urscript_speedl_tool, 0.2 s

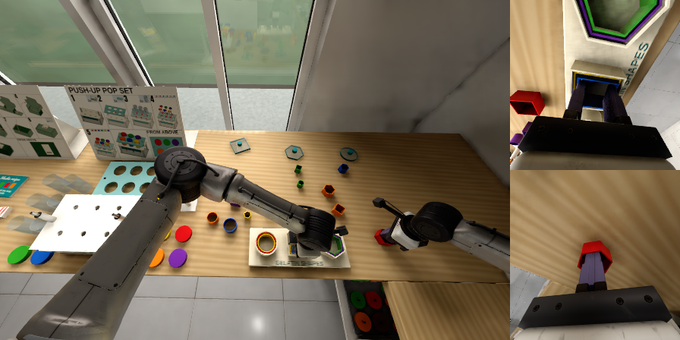R 442 591 120, 0 100 0, 68 0 73, 0. L 141 573 96, 0 100 0, -2 0 -100, 31. Base. Camera 625, 0 84 54, 100 0 0

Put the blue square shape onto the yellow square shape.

speedl(in_tool([0.000, 0.000, 0.009, 0.00, 0.00, 0.00]), a=5) # right
rq_move(255) # right
speedl(in_tool([0.000, 0.001, 0.021, 0.00, 0.00, 0.00]), a=5) # left
rq_move(162) # left
set_base([0.000, 0.000, 0.00])
